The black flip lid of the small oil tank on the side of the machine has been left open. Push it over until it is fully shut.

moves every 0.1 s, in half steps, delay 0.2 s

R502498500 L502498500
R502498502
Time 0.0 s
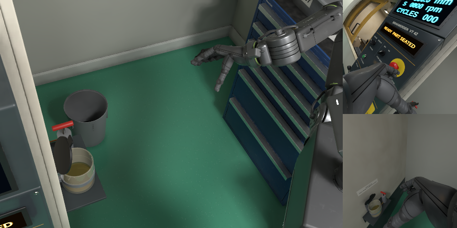C552 R542689433444576467445496584081t513490603i518589604m503590605r489590602l476588586e641662471 L475711316501513599600504498081t513510603i518411604m503411605r489410602l476412586e558752261

R499494516498500504500
R492488539496502508500e509532512
R484482569495502512500e515556521
R476482600495504516500e514580527
R467494628495504518500e508608534
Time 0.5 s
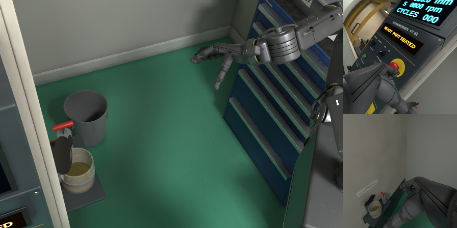C552 R541688435442574466446496584081t513490603i518589604m503590605r489590602l476588586e642664472 L475711316501513599600504498081t513510603i518411604m503411605r489410602l476412586e558752261

R458516645495504518500e494630534
R447550649497500516500e474652532
R426588637503494510500e445662525
R402628608510486503500e417666513
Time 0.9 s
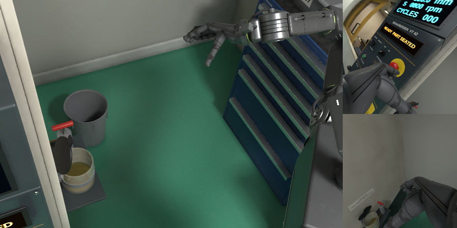C552 R535686455435567464447494585081t513490603i518589604m503590605r489590602l476588586e644681477 L475711316501513599600504498081t513510603i518411604m503411605r489410602l476412586e558752261

R371658556520476499500e382658499
R343676493530466492500e353642483
R326674432541456490500e330618464
R318658376553446487500e319586448 L502500496
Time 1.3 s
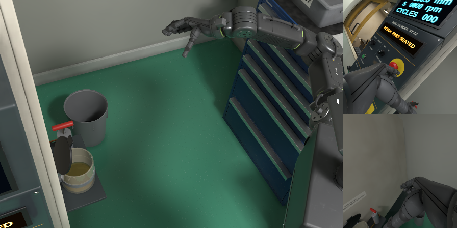C552 R521705475436566461441489580081t513490603i518589604m503590605r489590602l476588586e632709480 L475711317501513599600504498081t513510603i518411604m503411605r489410602l476412586e558752261

R328634338564440490500e318556435
R345606319572438494500e327528426
R369578317574440498500e343506421
R396554334572444500500e367492424
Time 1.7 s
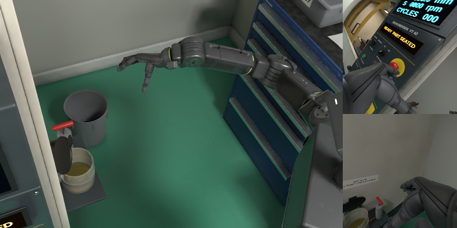C552 R490733460453581464419476554081t513490603i518589604m503590605r489590602l476588586e602725473 L475712317501513599600504499081t513510603i518411604m503411605r489410602l476412586e558752261

R422534358564452502500e394484432
R446520393552464505500e421482445
R466510428536476504500
R484502463520486503500
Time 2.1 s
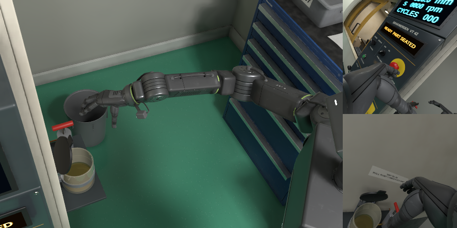C552 R470746432463592487407465511081t513490603i518589604m503590605r489590602l476588586e578725461 L475712316501513599600504499081t513510603i518411604m503411605r489410602l476412586e558752261

R497500486508494502500
hold
hold
hold
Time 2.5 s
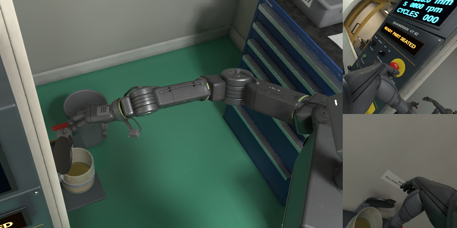C552 R465747423463593498407463495081t513490603i518589604m503590605r489590602l476588586e572723456 L475712316501513599600504498081t513510603i518411604m503411605r489410602l476412586e558752261

hold
hold
hold
R506498504
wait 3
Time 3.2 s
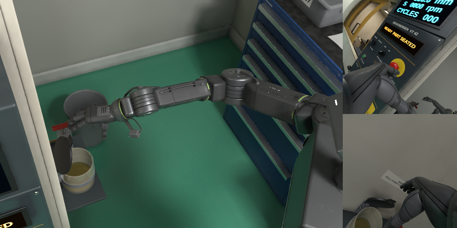C552 R465747423462593498407462495081t513490603i518589604m503590605r489590602l476588586e572724456 L475712316501513599600504498081t513510603i518411604m503411605r489410602l476412586e558752261

R502498500
hold
R500502498
R492516496
R483532491500500502500
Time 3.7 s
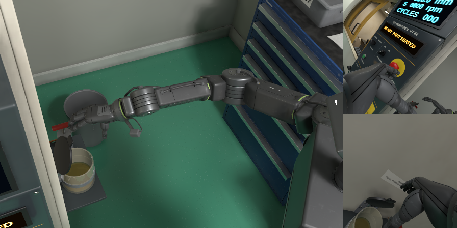C552 R465747424462593498407462495081t513490603i518589604m503590605r489590602l476588586e572724457 L475712316501513599600504498081t513510603i518411604m503411605r489410602l476412586e558752261

R473548486
R471560484
R477572487500500502500
R492576494
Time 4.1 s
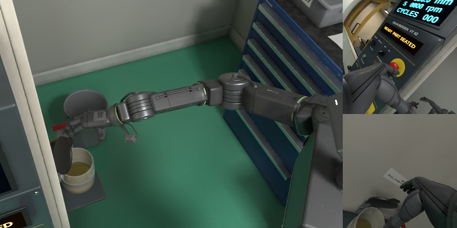C552 R462753422462592498408462495081t513490603i518589604m503590605r489590602l476588586e570725454 L475712316501513599600504498081t513510603i518411604m503411605r489410602l476412586e558752261

R514564505
R535552516500500500500
R550548525500500498500
R554554527
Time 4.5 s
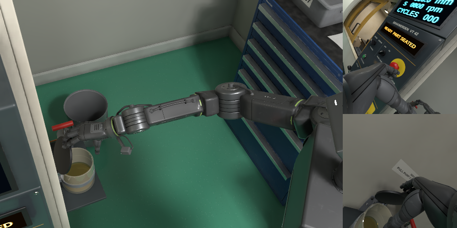C552 R460765421462592498408462495081t513490603i518589604m503590605r489590602l476588586e569731449 L475712316501513599600504498081t513510603i518411604m503411605r489410602l476412586e558752261

R552560525500500496500
R543566520e533522512
R533570516e524522503
R523570511
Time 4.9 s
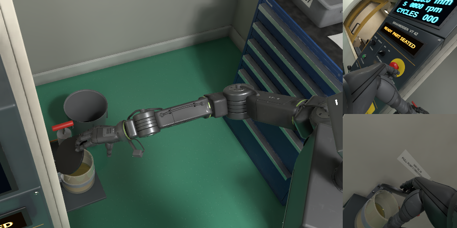C552 R469774425463593498407463495081t513490603i518589604m503590605r490590602l476588586e577736453 L475711316501513599600504498081t513510603i518411604m503411605r489410602l476412586e558752261

R516564507
R510556503
R506544502
R504536500
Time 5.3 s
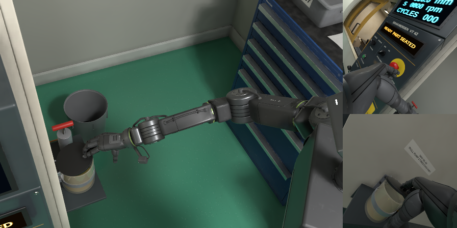C552 R473786427463593498407463495081t513490603i518589604m503590605r490590602l476588586e581740453 L475712316501513599600504498081t513510603i518411604m503411605r489410602l476412586e558752261

R504528502
R504522502
R504518502
hold
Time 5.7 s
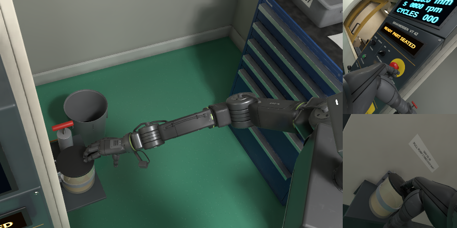C552 R473792427463593498407463494081t513490603i518590604m503592604r490590602l476588586e581743450 L475711316501513599600504498081t513510603i518411604m503411605r489410602l476412586e558752261

Ri500497501m500494502
Ri500496501m500493502
Ri500496502m500492503
R500504500i500495502m500492503
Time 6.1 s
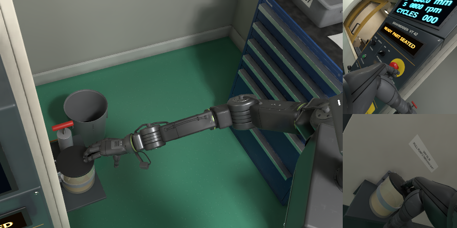C552 R473792427461592498408461494081t513490603i518592603m503594604r490591602l476588586e581744450 L476711316501513599600504498081t513510603i518411604m503411605r489410602l476412586e558752261

R502478500m500491503r500499500
R504448502i500495502m500490502
R510414503500500494500
R520390505i500501500m500500499
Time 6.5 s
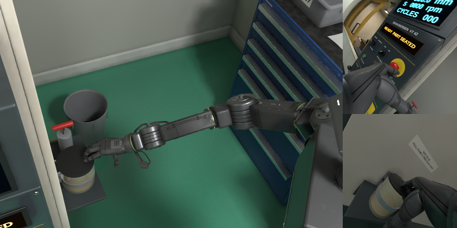C552 R473791427462593498408462495081t513490603i518588604m503589606r490590602l476588586e581743450 L475712316501513599600504498081t513510603i518411604m503411605r489410602l476412586e558752261

R532380504500500496500i500502499m500505499e511448551
R538384504e515446551
R540394506500500496500i500502499
R541408508
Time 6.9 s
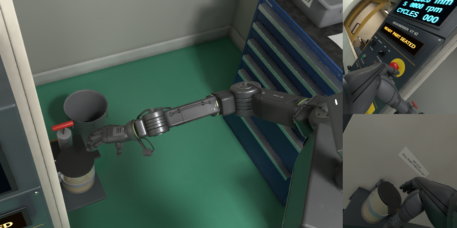C552 R476773428464593498407464495081t513489603i518586605m503588605r490590602l476588586e583737457 L475711316501513599600504498081t513510603i518411604m503411605r489410602l476412586e558752261

R536428506
R532450504
R520470503500498498500
hold
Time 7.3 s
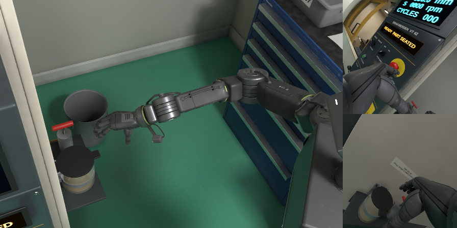C552 R482758429465594498406465495081t513489603i518585605m503589605r490590602l476588586e587730464 L475712316501513599600504498081t513510603i518411604m503411605r489410602l476412586e558752261

hold
hold
hold
hold
